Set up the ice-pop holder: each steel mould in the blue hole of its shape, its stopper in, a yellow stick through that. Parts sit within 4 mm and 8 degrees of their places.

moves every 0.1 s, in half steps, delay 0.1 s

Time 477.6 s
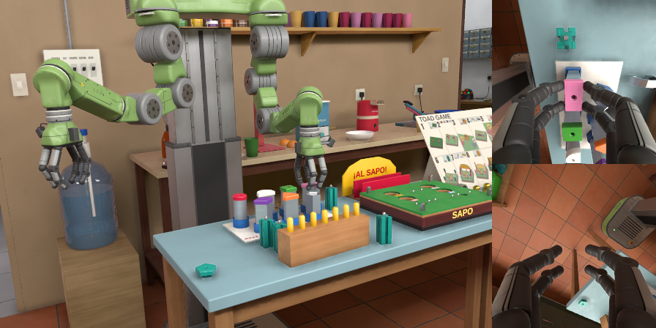C512 R383561514500600500548500588034t519475646i518525646m482525646r482475646e418522578 L544586576500600500540500408026t518520646i518478646m482479645r482521646e519543647

R517504496500498500500t500495500i500505500m500505500r500495500 L502486501t500504500i500496500m500496500r500504500
R533512489500496500500 L511470496t500504500r500504500
R556522479500494500500 L541462479r500504500
R577530473500490500500e523518498 L572464464t500502501i500499501m500498501
R589534468500490500500e524518496 L591472456t500502501i500499501r500502501
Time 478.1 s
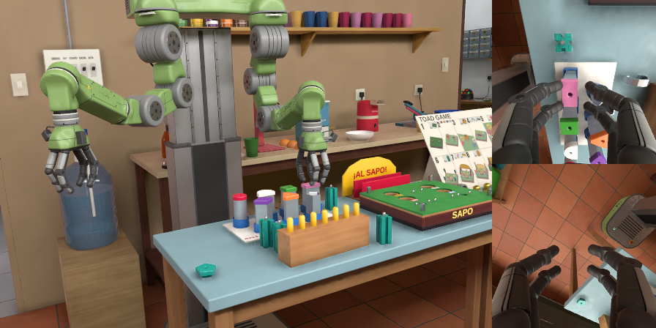C512 R394565509500600500543500590043t519470646i518530646m482530646r482470646e422525578 L552579572500600500540500408034t518525646i518474646m482475646r482525646e522539639

R592536465500490500500e523520491 L597478462
R591536466498490499500 L599478479
R589534468498490499500 L598474501
R591534469498490499500 L592470530
R591534469498490499500 L586470554
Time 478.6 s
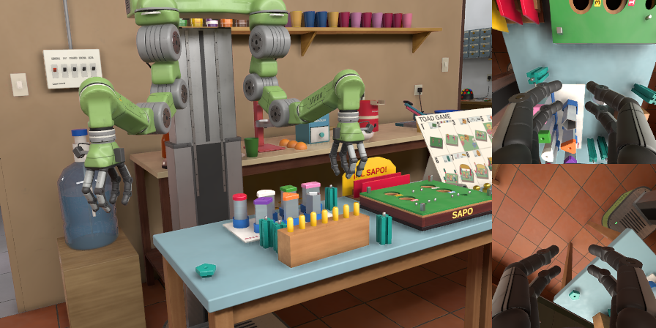C512 R417574500500600501536499593044t519470646i518530646m482530646r482470646e428531573 L575573567499600500540500408037t518526647i518474647m482474646r482527647e534532627

R589534468498490499500 L580468567t500501500
R589534468498490499500 L577466570
R591536466498490499500 L573464572
R589536465498490499500 L566464568
R589536465498488499500 L547472555
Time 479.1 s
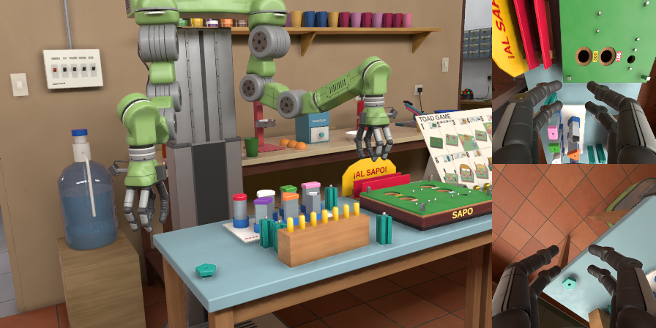C512 R441584490500600501527499596044t519470646i518530646m482530646r482470646e435534564 L597564584499600499540500408037t518527647i518474647m482474646r482527647e540525630

R591536466498488499500 L529478540
R588534467497490497500 L513488522
R585534467497492497500
R567534473498492499500
R548532480498492499500
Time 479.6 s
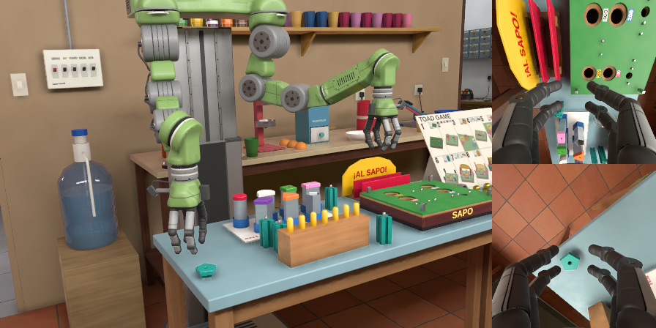C512 R467596480500600501516499599044t519470646i518530646m482530646r482470646e445532553 L603561591500600500540500408037t518527647i518474647m482474646r482527647e542522631

R523522491
R507512498
hold
R496500502
hold
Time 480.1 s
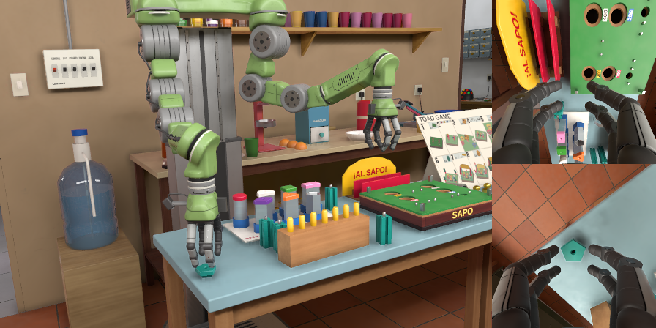C512 R470599478500600500515500599044t519470646i518530646m482530646r482470646e447532552 L603561591500600500540500408037t518527647i518474647m482474646r482527647e542522631

hold
hold
hold
L496498502
R496498502
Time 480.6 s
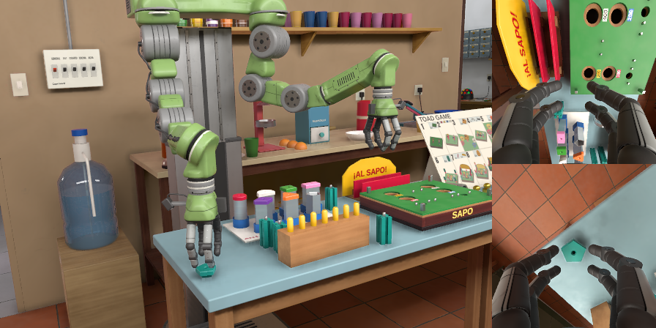C512 R470599478500600500515500599044t519470646i518530646m482530646r482470646e447532552 L603561591500600500540500408037t518527647i518474647m482474646r482527647e542522631

hold
hold
hold
R497512500
R497526500t500502500i500498500m500498500r500502500
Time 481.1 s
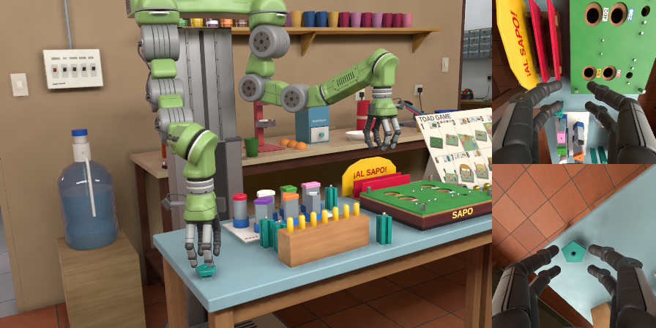C512 R470600478500600500515500599044t519470646i518530646m482530646r482470646e447532551 L603561591500600500540500408037t518527647i518474647m482474646r482527647e542522631

R496530502500502500500t500507500i500492500m500492500r500508500
R497526500t500503500i500499500m500499500r500502500
R499516502t500504499i500494499m500494499r500506499
R499508502t500501500i500499500m500499500r500501500
Rt500503501i500496501m500496501r500504501
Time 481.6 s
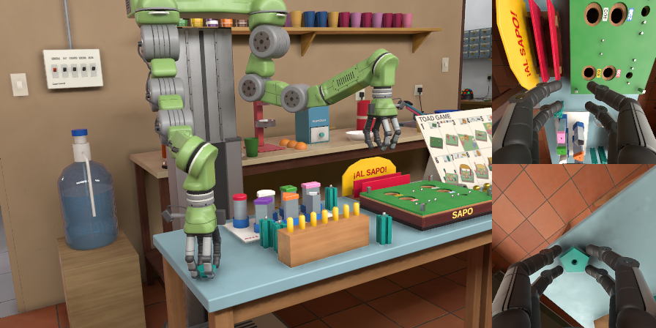C512 R469606478500600501516499599033t519476646i518524646m482524646r482476646e447533551 L603561591500600500540500408037t518527647i518474647m482474646r482527647e542522631

Rt500503501i500497501m500497501r500503501
R499496502t500504500i500496500m500496500r500504500
R499492502t500502499
R499480504t500505498i500491497m500491497r500509497
R500462506500498500500t500507498i500489496m500488496r500512496
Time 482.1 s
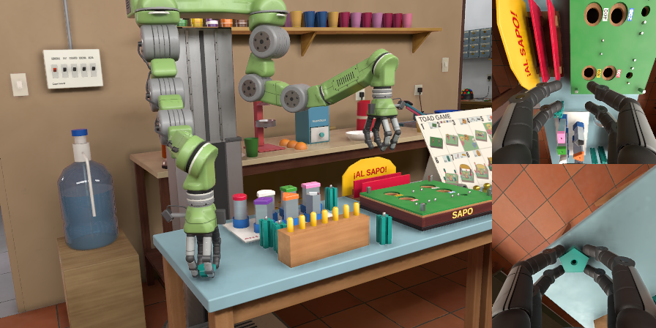C512 R469604478500600500515500599023t519480646i518519646m482521646r482478646e447533551 L603561591500600500540500408037t518527647i518474647m482474646r482527647e542522631

R510438513500496500500r500512496
R521422525500494500500t500506498m500488496r500513496
R536424544500494500500t500507498i500490497m500486496r500515495
R552438559500494500500t500508497i500488496m500485495r500516494
R562458570502494501500m500484495r500517494
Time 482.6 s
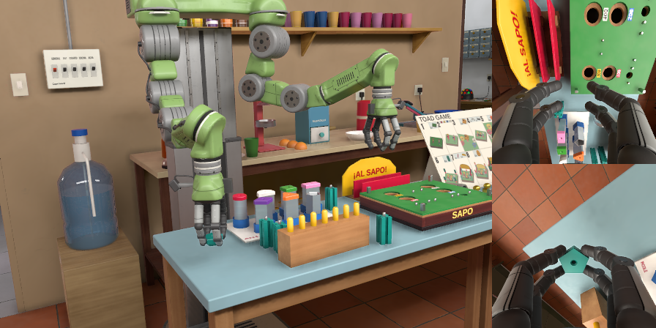C512 R479586488500600499510501599020t519482645i518518645m482520646r482479646e449532558 L603561591500600500540500408037t518527647i518474647m482474646r482527647e542522631

R565474575502492501500
R568482578503492500500
R568486578501494498500
R568488578501494498500
R565488578503494500500
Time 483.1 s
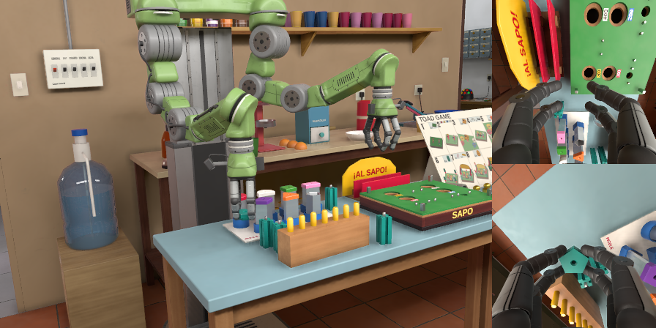C512 R498582508500600500504500600020t519482645i518518645m482520646r482479646e453534569 L603561591500600500540500408037t518527647i518474647m482474646r482527647e542522631

R565488578503494500500
R566488577500494500500t499505498i500491497m500487495r500514495
R568488578500494500500t499503499i500494498m500489496r500512496
R565488578501492498500t500505499i500492498m500488496r500513496
R565486578501492498500t500504499i500494499m500489497r500511497
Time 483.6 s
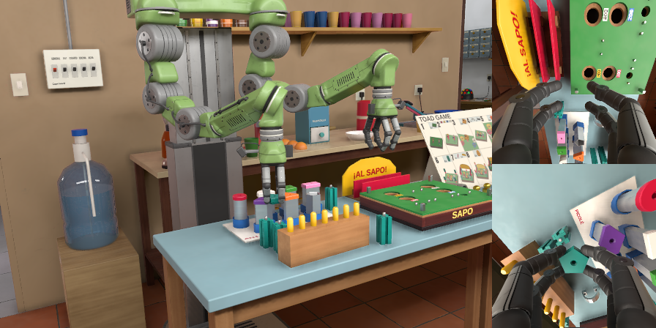C512 R517579529500600500497500600021t519481646i518518645m482521646r482479646e459534577 L603561591500600500540500408037t518527647i518474647m482474646r482527647e542522631

R566486577501494498500t500506498i500492498m500488496r500513496
R566488577501494498500t500504499i500493498m500489497r500512497
R566488577501494498500t500505498i500492497m500488496r500512496
R565490575501494498500t500506497i500490496m500487495r500514495
R563496574501494498500t500504498i500493497m500489496r500512496
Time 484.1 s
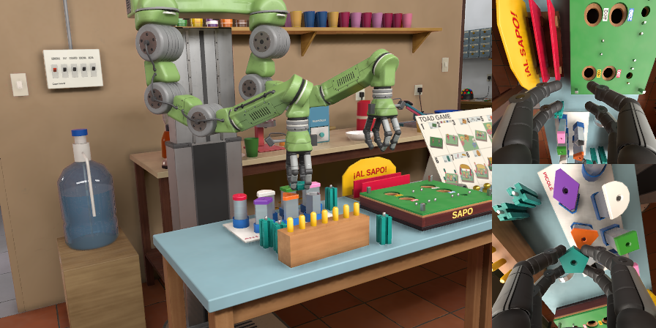C512 R537576549500600500492500600020t519482645i518518645m482520646r482479646e468532582 L603561591500600500540500408037t518527647i518474647m482474646r482527647e542522631

R548514558501494498500t500505498i500492497m500488496r500513495
R530526538501496498500t499506498i500490497m500486495r500515495
R513524519t499508497i500489496m500484494r500517494
R500512506 L496498499
R497504500t500506498i500491497m500487495r500514495
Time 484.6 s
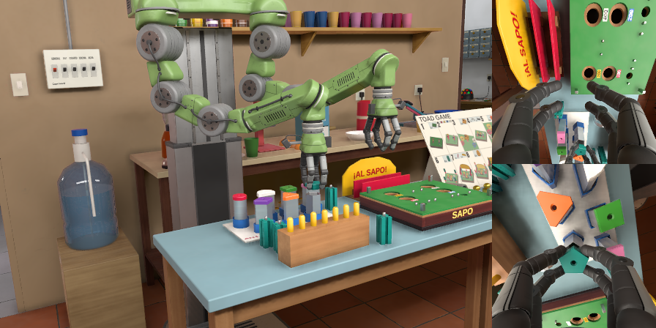C512 R543581556500600500489500599020t518482645i518518645m482520646r482479646e473534585 L603561591500600500540500408037t518527647i518474647m482474646r482527647e542522631

Rt500504499i500494498m500489497r500511496
hold
hold
R494506500500498500500t500509497i500488496m500483494r500518494
R493514499500496500500t500512495i500483493m500478491r500523491
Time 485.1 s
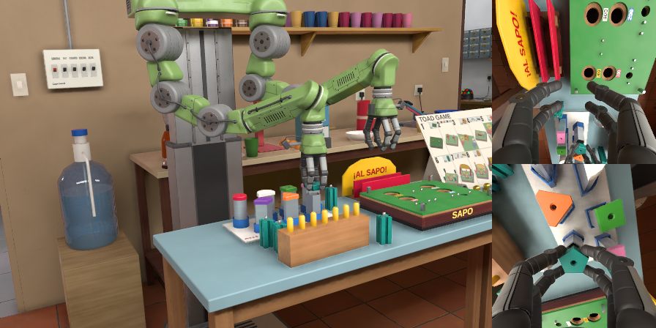C512 R543582556500600500488500599020t519482645i518518645m482520646r482479646e473534585 L603561591500600500540500408037t518527647i518474647m482474646r482527647e542522631

R493520499
R496520499m500478491
R497518500i500483494r500523491
R497518500
R496520502t499513495i500480492m500475489r500526489
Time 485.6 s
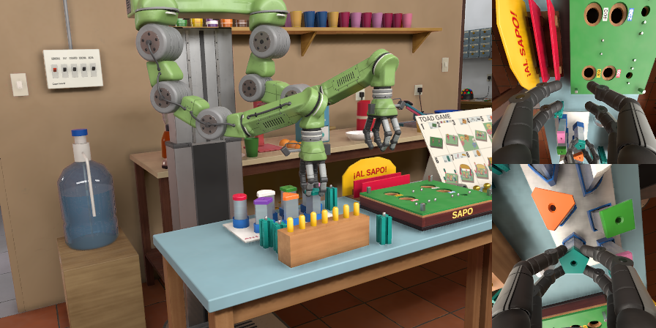C512 R543586556501600500488500599018t519483644i518517645m482520646r482479646e472536585 L603561591500600500540500408037t518527647i518474647m482474646r482527647e542522631

R496524502t499515494i500478491m500472488r500529487
R496524502t499517493i500475489m500469486r500532485
R496522502t500513495i500480492m500477491r500524491
R496512502t500504499i500493498m500492498r500508498
R496502502t500499500i500501500m500500501r500499500
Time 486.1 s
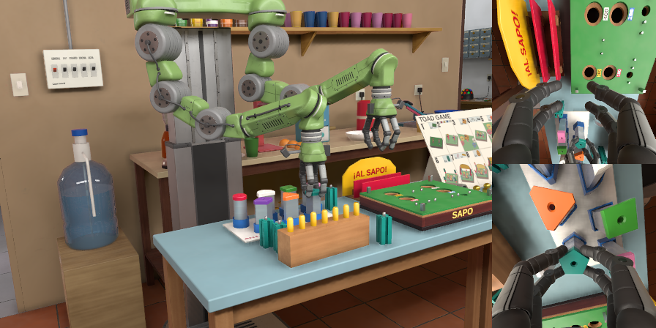C512 R543586556501600500488500599017t519483644i518517644m482520645r482479646e472536585 L602561591500600500540500408037t518527647i518474647m482474646r482527647e542523631

R496502502t500498500i500501500m500501500r500499500
Ri500501500m500501500r500499500
Rt500499500
hold
R496502502
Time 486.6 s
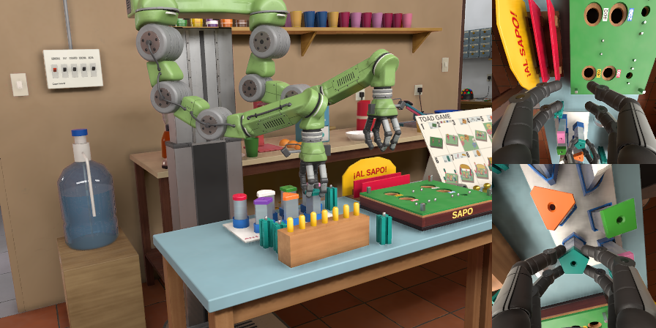C512 R542586556500600500488500599022t519481645i518519645m482522646r482477646e472536585 L603561591500600500540500408037t518527647i518474647m482474646r482527647e542522631

hold
Rt499494501i500507501m500505500r500495500 L502498507
Rt499490501i500511501m500508500r500493500 L509498521
R496494502t499489502i500513502m500508501r500493501 L519498539
R497474500500504500500t500494501i500507501m500504500r500497500 L531498560
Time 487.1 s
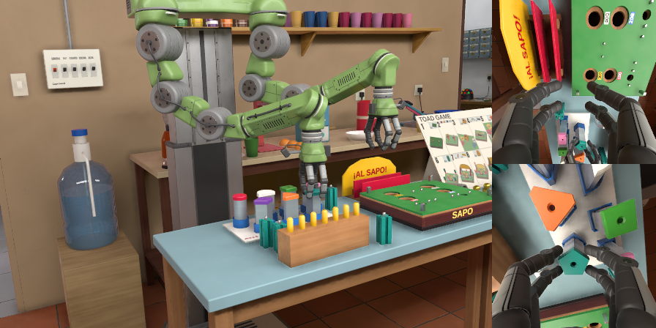C512 R542586556500600501488499599042t518471646i518529646m482529646r482471646e472536585 L606561596499600500540500408037t518527647i518474647m482474646r482527647e542522632

R495462493500514500500t500503501i500497501m500497501r500504501 L533498564
R490460478500528500500t500504500i500496500r500504500 L526498553
R486466464500536500500t500504500i500496500r500504500 L514498533
R483476455500538500500t500505500i500495500m500495500r500505500 L504498514
R483486449500538500500m500495500
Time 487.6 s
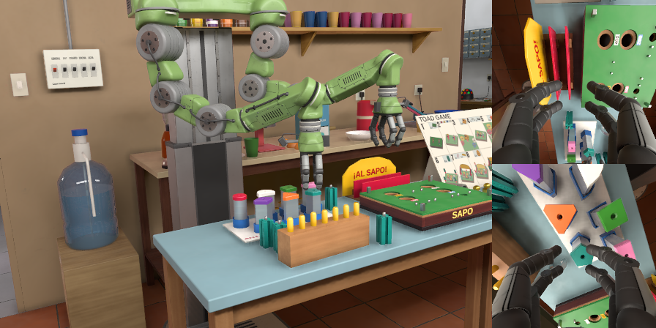C512 R540578549500600500513500599034t518475646i518526646m482525647r482475646e472533582 L612561606499600499540500408037t518527647i518474647m482474646r482527647e544521635

R481492448500538500500t500504500i500496500r500504500
R480494449499540502500t500504499i500494498m500492498r500507498
R481496451499540502500t500501500i500499500m500499500r500501500
R481496451500538500500i500499500
R481496448498538499500i500501501r500498501
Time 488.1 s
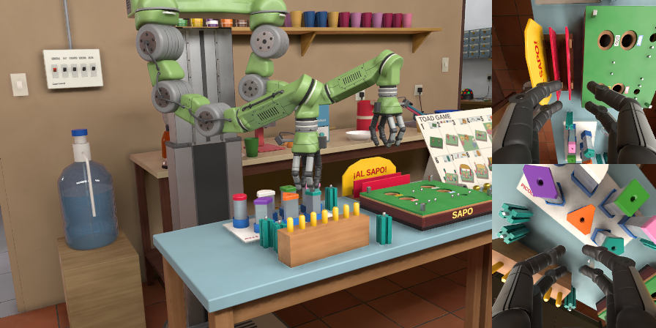C512 R535576534500600501551499586025t518480646i518521646m482520646r482479646e472532575 L612561606500600500540500408037t518527647i518474647m482474646r482527647e544521635

R480498449498538499500
R480498449500538500500
R480496449500538500500
R480496449500538500500
R481496451498538499500
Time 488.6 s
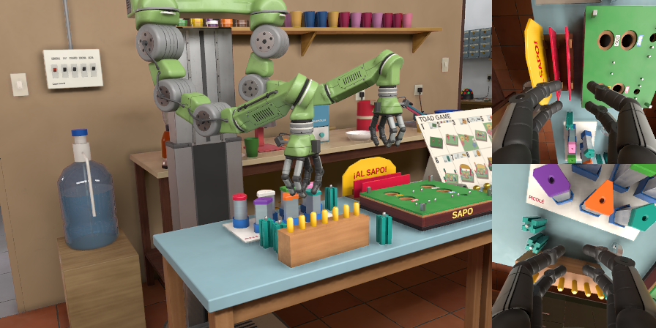C512 R530576521500600501576499565026t518479646i518521646m482521647r482479646e472531568 L612561606500600500540500408037t518527647i518474647m482474646r482527647e544521635

R483496449497538500500
R481498448499538502500
R480498449500538500500
R480496449498538499500
R480496449498538499500
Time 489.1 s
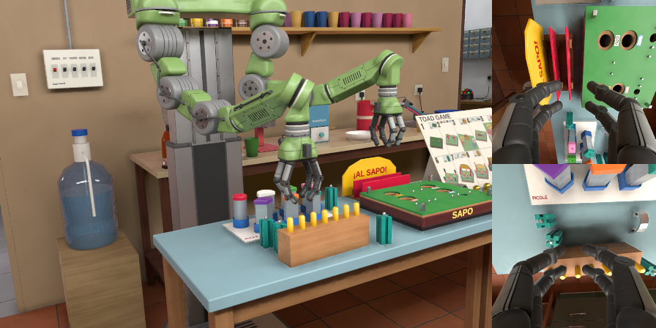C512 R525575505500600500595500530026t518479646i518521646m482521647r482479646e472529560 L612561606500600500540500408037t518527647i518474647m482474646r482527647e544521635

R481496451500538500500
R481496451500538500500
R480496449498538499500
R480498449498538499500
R481500451500538500500
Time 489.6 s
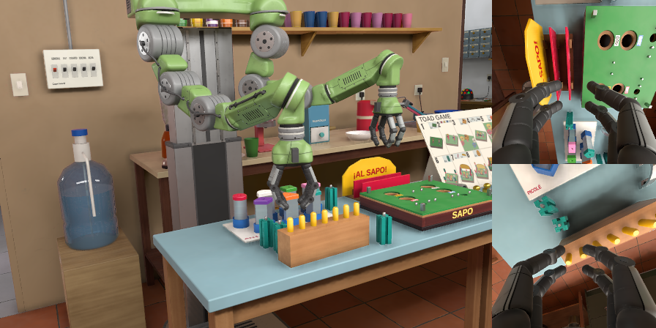C512 R521575493500600500600500498026t518479646i518521646m482521647r482479646e472524552 L612561606500600500540500408037t518527647i518474647m482474646r482527647e544521635

R483506455500538500500
R487510468498530499500
R492510485
R494506498
R497502503
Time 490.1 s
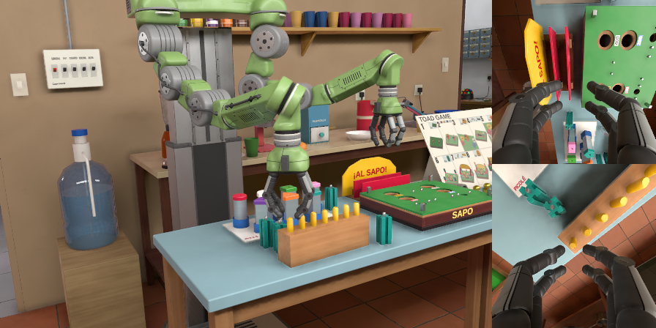C512 R518578485500600500597500477026t518479646i518521646m482521647r482479646e472521547 L612561606500600500540500408037t518527647i518474647m482474646r482527647e544521635

R497500503500500500500
hold
hold
hold
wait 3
R496512502 L497498500
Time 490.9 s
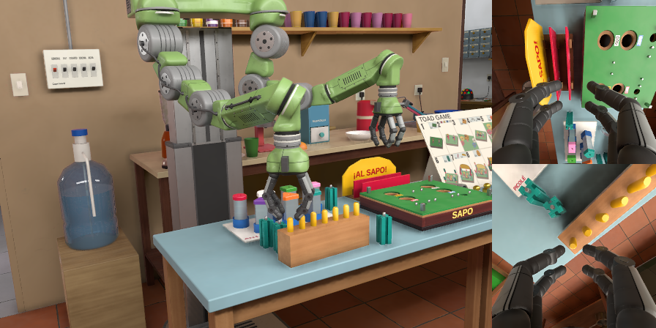C512 R518578485500600500597500477026t518479646i518521646m482521647r482479646e472521547 L612561606500600500540500408037t518527647i518474647m482474646r482527647e544521635

R494526500t500502500i500498500m500497500r500502500
R494532500t500508500i500492500m500495500r500508500
R497528500t500504500i500490500m500495500r500510500
R497518500t500505500i500495500m500495500r500505500 L496498502
R499506502t500504500i500495500m500495500r500504500
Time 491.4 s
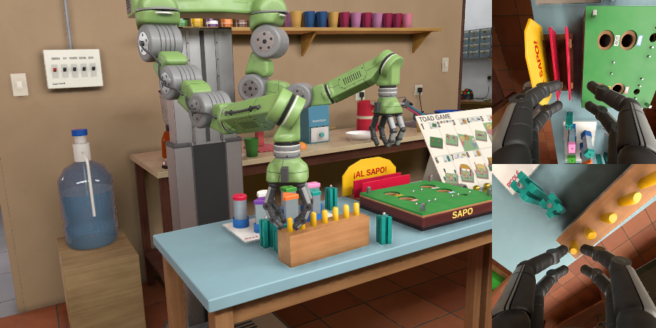C512 R518585485500600500597500477013t518485646i518514647m482517647r482486647e472523547 L612561606500600500540500408037t518527647i518474647m482474646r482527647e544521635

Rt500501499i500498499m500498499r500502499
Rt500503498i500493497m500494497r500507497
R496498502t500505497i500489495m500492496r500509496
R497494500t500506498i500491496
R497476500
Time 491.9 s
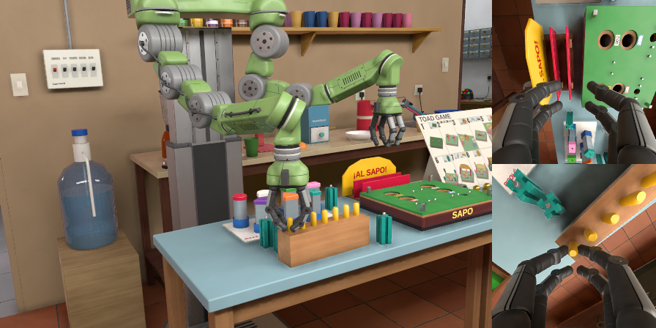C512 R518585485500600500597500477010t518486646i518512646m482509644r482494644e472523547 L612561606500600500540500408037t518527647i518474647m482474646r482527647e544521635

R496456502t500506498i500492497
R496430502
R496410507500502500500
R486420538
R478446573
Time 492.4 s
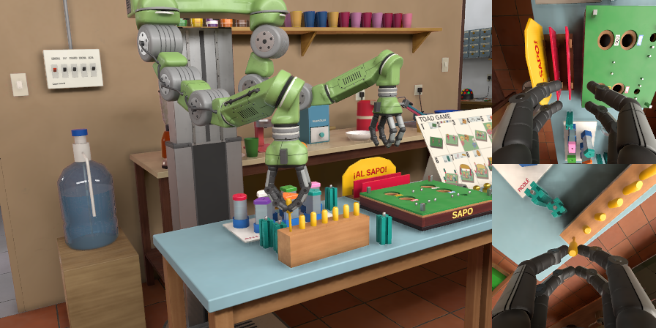C512 R517567488500600499597499476010t518486646i518512645m482508644r482494643e471521549 L612561606500600500540500408037t518527647i518474647m482474646r482527647e544521635

R470468595
R469478602
R468484606
R467486605
R467486605
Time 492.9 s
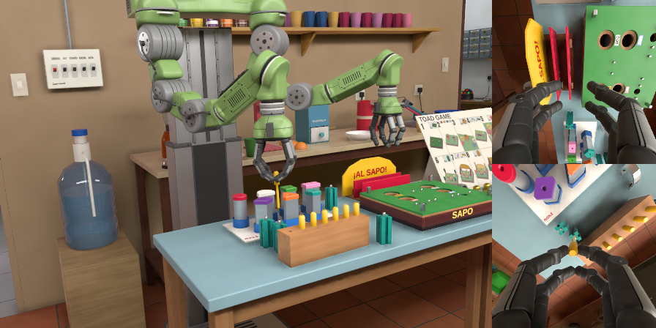C512 R510561515501600499597499476010t518486646i518512645m482508644r482494643e461527569 L612561606500600500540500408037t518527647i518474647m482474646r482527647e544521635

R466488602
R472496586 L497498500
R479506566
R489512535
R495510512
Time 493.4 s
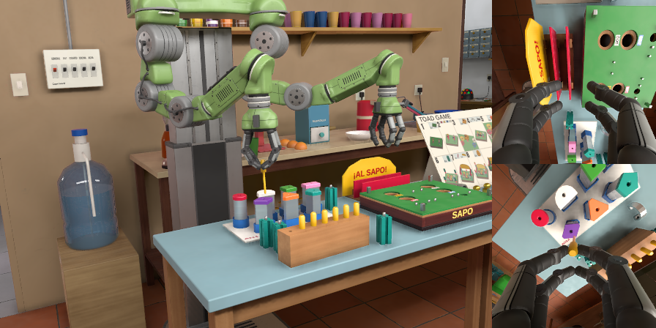C512 R505560535500600499597499476010t518486646i518512645m482508644r482494643e451526583 L612561606500600500540500408037t518527647i518474647m482474646r482527647e544521635

R497506500
hold
hold
hold
hold
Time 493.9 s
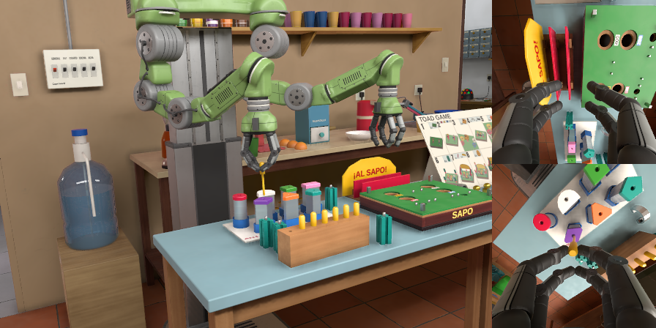C512 R505561535500600500597500476010t518486646i518512645m482508644r482494643e451527583 L612561606500600500540500408037t518527647i518474647m482474646r482527647e544521635

hold
R496508502t500508497i500490496m500495498r500505498
R493518502t500509497i500489496
R493526502m500494498r500506498e493514505
R496534502e493512505
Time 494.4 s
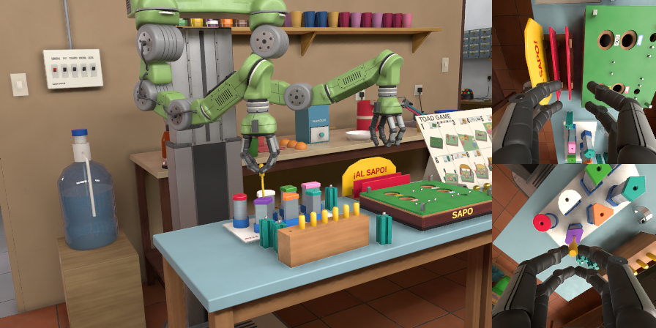C512 R504564535500600500597500476009t518487646i518512646m482507643r482495643e451529584 L612561606500600500540500408037t518527647i518474647m482474646r482527647e544521635

R499548502i500488496e495522506 Le501498498
R499558502
R499554502
R498544499
R497530500
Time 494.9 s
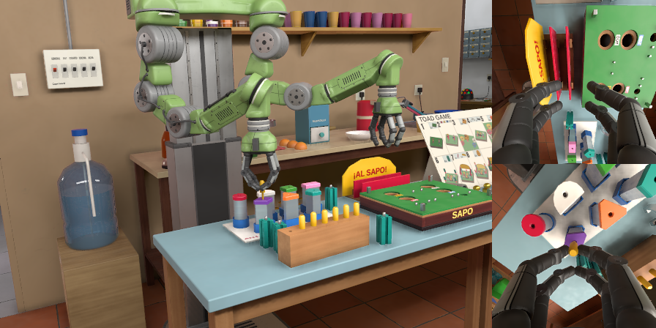C512 R504578535500600500597500476009t518487646i518512646m482507644r482495644e449536585 L612561606500600500540500408037t518527647i518474647m482474646r482527647e544521635

R497514500t500506497i500491496m500496498r500504498
Rt500502499i500497499m500499499r500501499
R496502502t500499500i500501500m500501500r500499500
Rt500499500i500501500m500501500r500499500
Rt500498500i500501500m500501500r500498500
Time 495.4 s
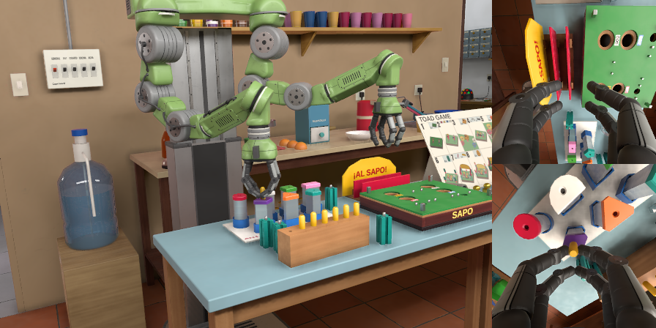C512 R504580535500600500597500476012t518486646i518514646m482509644r482494644e449537585 L612561606500600500540500408037t518527647i518474647m482474646r482527647e544521635

Ri500501500m500501500r500499500
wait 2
Rt500501500
hold
R497498500
hold
R497498500
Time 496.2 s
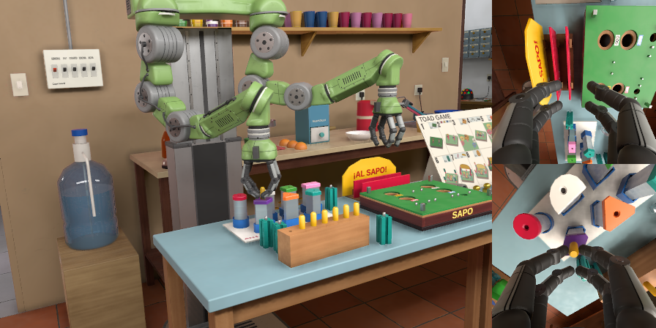C512 R504580535500600500597500476014t518485646i518515646m482509644r482493644e449537585 L612561606500600500540500408037t518527647i518474647m482474646r482527647e544521635

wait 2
R497480500t500496500i500504500m500506501r500492501
R501464496m500508502r500490502
R516462469t500496501i500504501m500508502r500490502
R529472438m500506502r500493502
R539486416
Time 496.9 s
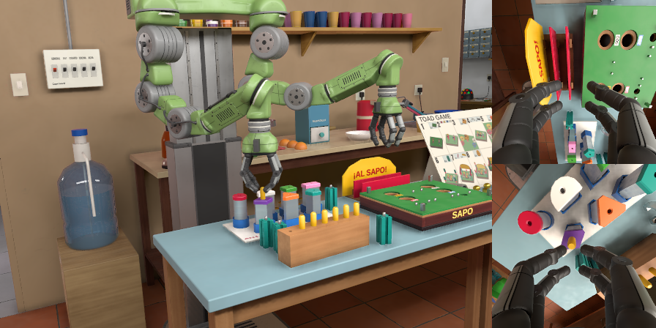C512 R507573528500600500597500476022t518481647i518519647m482517646r482483646e454532579 L612561606500600500540500408037t518527647i518474647m482474646r482527647e544521635

R544500407t500499500i500501500r500497501
R546504405
R546504405m500501500e552462429
R543504405
R542506410497498497500
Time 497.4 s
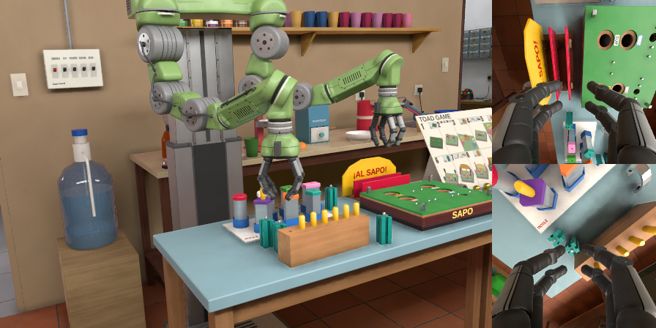C512 R518574505499600501597501476024t518480647i518520647m482519647r482480647e469523559 L612561606500600500540500408037t518527647i518474647m482474646r482527647e544521635

R536512423
R526516444
R513514472
R502510491
hold
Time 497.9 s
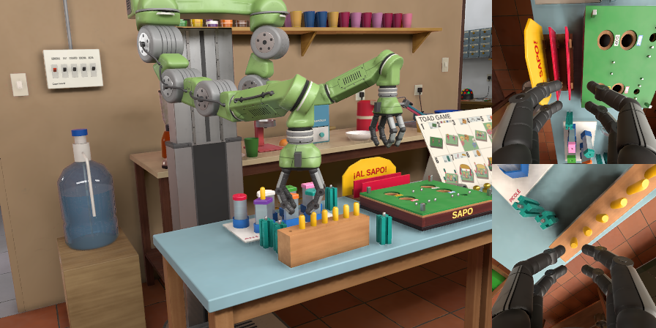C512 R526577489499600500597501477024t518480647i518520647m482520647r482480647e476515548 L612561606500600500540500408037t518527647i518474647m482474646r482527647e544521635

hold
R497500503
hold
hold
hold
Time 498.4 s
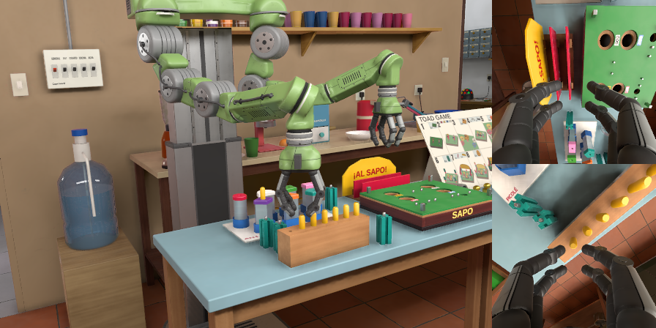C512 R526578489500600500597500477024t518480647i518520647m482520647r482480647e476516549 L612561606500600500540500408037t518527647i518474647m482474646r482527647e544521635

R496512502
R496526502500502500500t500503500i500497500m500497500r500503500
R497530500t500505500i500495500m500495500r500505500
R497528500i500495500m500495500r500505500
R496520502t500505500i500495500m500495500r500505500
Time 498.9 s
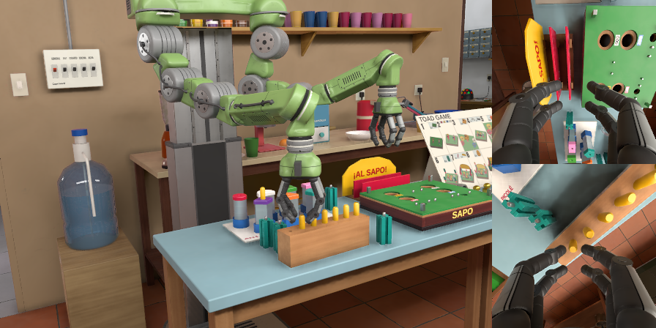C512 R526583489500600500597500476018t518483647i518517647m482517647r482483647e476517548 L612561606500600500540500408037t518527647i518474647m482474646r482527647e544521635

R496508502t500505500i500495500m500495500r500505500
Rt500503499i500496498m500496498r500505498
Rt500505497i500491496m500492496r500509496
R497498500t500506497i500490495m500492496r500508496
R497492500m500493498r500507498
